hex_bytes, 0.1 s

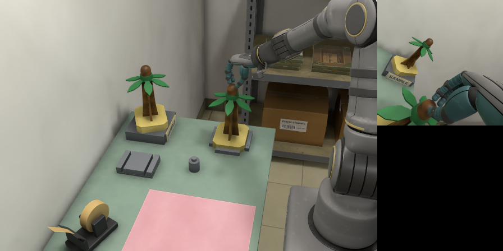R 108 613 1034, -17 97 17, -69 -24 68, 11, tips 13 27 105, 18 50 106, 3 50 106. Base. Camera 1586, -2 59 81, 100 3 0

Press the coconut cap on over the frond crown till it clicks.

7FE7FB805800800800E3B7FA7E680D7FE81D80A80080980E800800800
